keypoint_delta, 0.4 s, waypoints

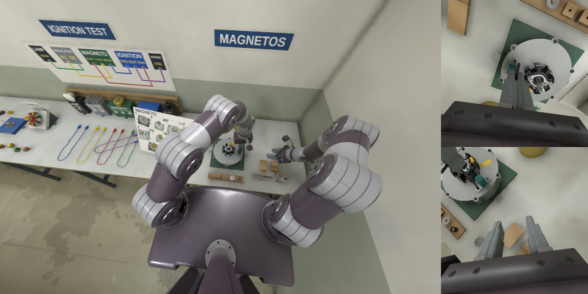R 293 755 388, -43 79 44, 73 1 69, 40. L 118 748 430, 0 100 -1, -100 0 -7, 3. Base. Camera 1688, 0 87 50, 100 0 0

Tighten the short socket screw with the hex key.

R500500500 L499500499513500486485500515 B500500500
